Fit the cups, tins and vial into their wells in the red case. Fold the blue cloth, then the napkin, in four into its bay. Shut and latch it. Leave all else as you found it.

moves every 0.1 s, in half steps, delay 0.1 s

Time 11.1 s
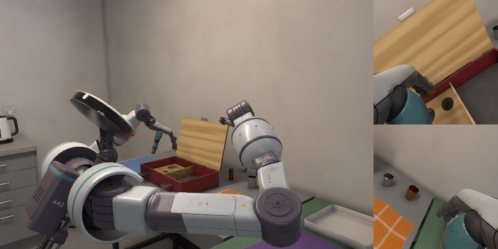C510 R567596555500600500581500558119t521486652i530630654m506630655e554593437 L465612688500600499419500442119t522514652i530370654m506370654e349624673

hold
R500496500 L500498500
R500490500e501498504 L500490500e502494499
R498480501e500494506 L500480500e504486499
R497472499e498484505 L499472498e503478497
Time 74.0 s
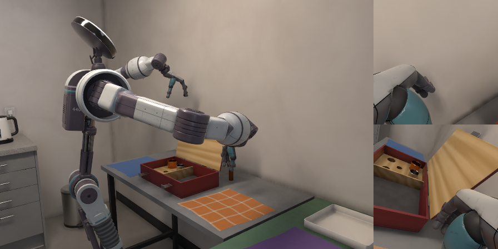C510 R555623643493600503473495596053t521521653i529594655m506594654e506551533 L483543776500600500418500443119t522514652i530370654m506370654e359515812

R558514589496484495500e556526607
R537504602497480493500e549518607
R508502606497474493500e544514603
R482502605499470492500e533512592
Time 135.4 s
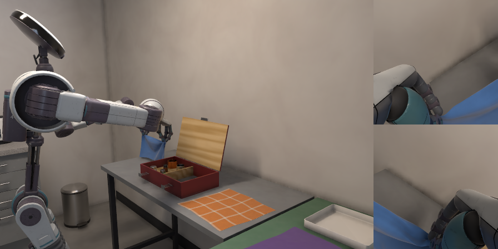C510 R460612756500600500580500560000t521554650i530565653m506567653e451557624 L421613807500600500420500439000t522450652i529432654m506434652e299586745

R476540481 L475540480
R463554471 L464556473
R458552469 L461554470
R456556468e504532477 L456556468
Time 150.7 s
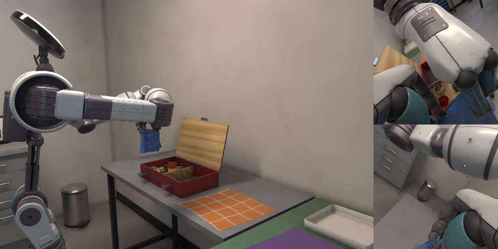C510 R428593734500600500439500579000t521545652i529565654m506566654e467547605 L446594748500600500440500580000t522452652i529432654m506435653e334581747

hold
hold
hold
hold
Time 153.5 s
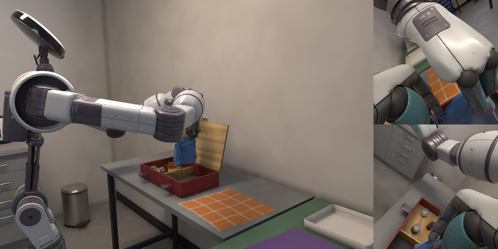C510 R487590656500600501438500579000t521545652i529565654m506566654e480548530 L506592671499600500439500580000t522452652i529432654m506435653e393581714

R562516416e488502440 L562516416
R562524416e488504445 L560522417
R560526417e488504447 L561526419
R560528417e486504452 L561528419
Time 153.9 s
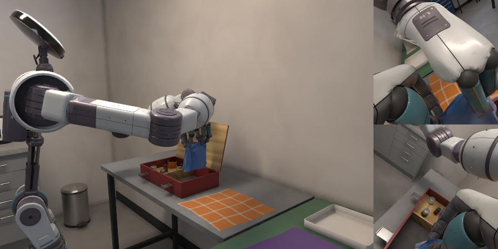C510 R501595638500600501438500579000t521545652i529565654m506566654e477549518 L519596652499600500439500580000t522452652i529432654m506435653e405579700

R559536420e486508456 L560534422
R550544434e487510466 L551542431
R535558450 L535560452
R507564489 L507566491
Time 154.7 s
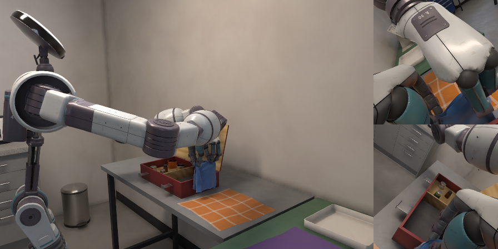C510 R506617631500600500438500579000t521545652i529565654m506566654e475557515 L525618645500600500439500579000t522452652i529432654m506435653e405587692

R454536558e505518535 L454536560
R453534561e503520537 L454534560
R454532560e502520538 L455534562
R454532558e502520538 L457534561
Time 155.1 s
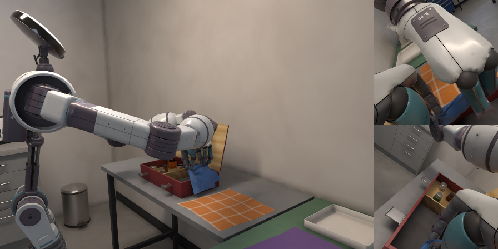C510 R498623642500600500438500579000t521545652i529565654m506566654e475560521 L516624656501600500439500579000t522452652i529432654m506435653e397592699

R456530558e502520538 L458530559
R458530552e501520536 L460532552
R461530549e500520534 L463530550
R465530543e498518533 L468532544
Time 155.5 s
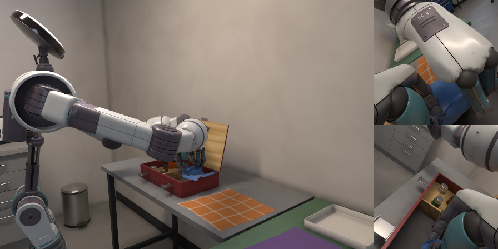C510 R489631655500600500438500579000t521545652i529565654m506566654e476565531 L507632669501600500439500579000t522452652i529432654m506435653e385598708

R470534539e496520529 L470534539
R475536531e497520525 L476538533
R481544522e494522519 L483544523
R487544516 L489542517
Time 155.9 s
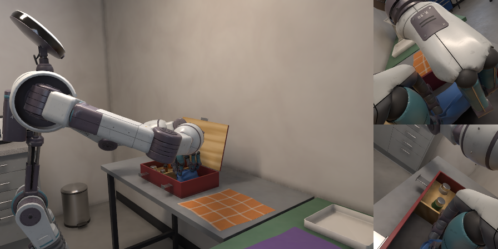C510 R484638661500600500438500579000t521545652i529565654m506566654e475568536 L502639675500600500439500580000t522452652i529432654m506435653e380600710

R490540512 L492540514
R489540511 L491540510
R489536511 L493534509
R492520507 L497520508
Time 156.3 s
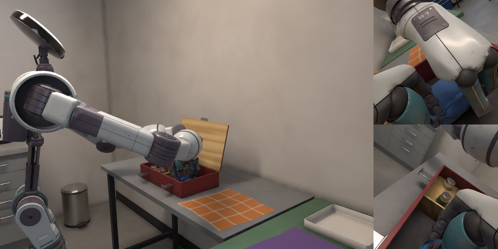C510 R482647663500600500438500579000t521545652i529565654m506566654e474573539 L500648677500600500439500579000t522452652i529432654m506435653e377603710

R497506503 L499508503
hold
hold
hold
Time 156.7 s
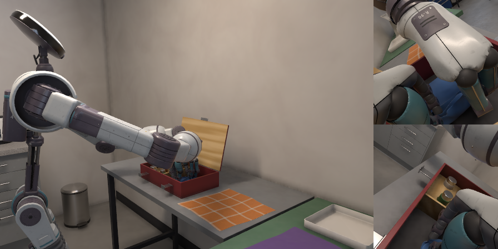C510 R482648664500600500438500579000t521545652i529565654m506566654e473575540 L500650678500600500439500579000t522452652i529432654m506435653e376604710

Rt502513496i500494497m500499498 Lt501489496i500507497m500499499
Rt501501499i500505500m500507500 Lt500502500i501497500m500492501
Rt501493501i501513501m500512501 Lt500510501i501490501m500487502
Rt501490501i500514501m500512501 Lt500512501i501489501m500487502
Rt500490502i500511501 Lt500510501m500493501
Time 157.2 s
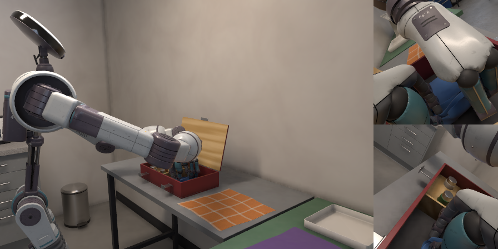C510 R482648664500600500438500579007t521544652i530570654m506573654e473575540 L500650678500600500439500579005t522454652i530429654m506428654e376604710

Rt500496500i500504500m500502500 Li500497500
Lt500501500
R501496497500502500500t500501500i500499500 L502498499500498500500
R504478488500508500500 L504484500500494500500
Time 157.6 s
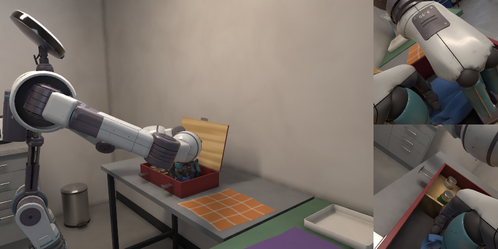C510 R482648664500600500438500579024t521536653i530580655m506579654e473575540 L500649678500600500439500579022t522464653i530421655m506421655e376604710

R512456476500518500500t500498500i500502500m500502500 L509470501502488499500t500501500i500499500m500499500
R529440459502528499500t500494500i500505500m500506500e506462436 L511464496502480499500e498492511
R546440442502534499500t500492500i500507500m500508500e504456421 L510468488500474500500t500502500i500498500m500498500
R559446435500536500500t500494500e499460419 L511472485500472500500t500505500i500495500m500495500
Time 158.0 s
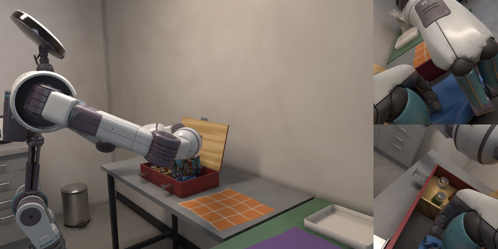C510 R485640659501600500449500586027t521534653i530582655m506582654e474570531 L502644678500600501432500574023t522464653i530420655m506420655e376603711

R564454433500536500500e492466424 L513476482499472498500t500502500i500498500m500498500
R571462432502536499500e489470427 L513480478497472499500t500504500i500496500m500496500
R572470430501536497500e488472430 L512480474497472499500t500504500i500496500m500496500
R571480428499536498500e487476437 L509480469499472498500
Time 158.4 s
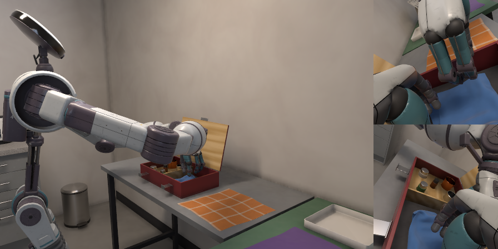C510 R501629642501600501477499597038t521529653i530587655m506587655e472560510 L505638673500600499417501555032t521468653i530416655m506416655e376604710

R571486428499538498500e484478440 L511476466499472498500
R569496429499538498500e481480445 L512468463499472498500
R566510426499536498500e480488448 L510468458500472500500
R563524423499536498500e478494448 L511464451500472500500
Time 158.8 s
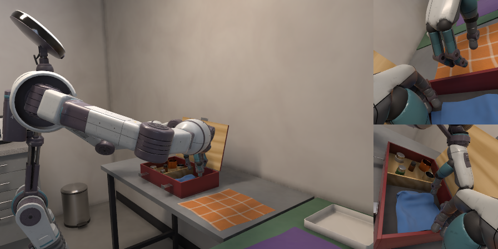C510 R516627627502600500506500600038t521529653i530587655m506587655e468557498 L507632666501600498407502536038t521471653i530413655m506413655e377606705

R560532422501536497500e478496453 L514462446501472502500
R556540423501536497500e477498457 L517462442501472502500
R556546421501536497500e477500462 L517468438501472502500
R553550420499536498500 L519482433501470502500
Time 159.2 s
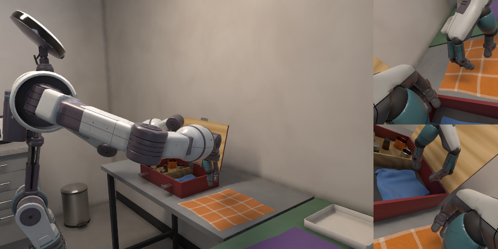C510 R527633612503600500529499596038t521529653i530587655m506587655e465556491 L510625656500600498402501518038t521471653i530413655m506413655e382607700

R552544418501536497500 L525494431502470499500
R553538415502536499500 L531514428502468499500
R555530415502538499500 L532534428503466501500
R558520416500536500500 L536552431504464500500
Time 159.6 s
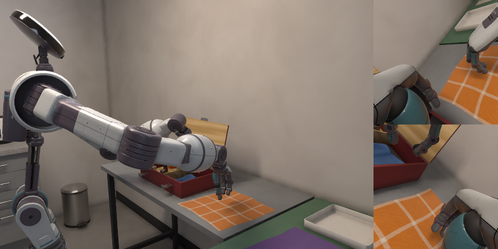C510 R539642594502600500554499584038t521529653i530587655m506587655e460557484 L515624641500600498400500495038t521471653i530413655m506413655e390608686

R556516421500534500500e488492481 L535564435504464499500e531500435
R550516430500532500500e492494486 L531572441504466499500e535480468
R544516441500530500500e495500491 L526572456504468499500e539466490
R532516460500522500500 L517562472502476499500e530468495
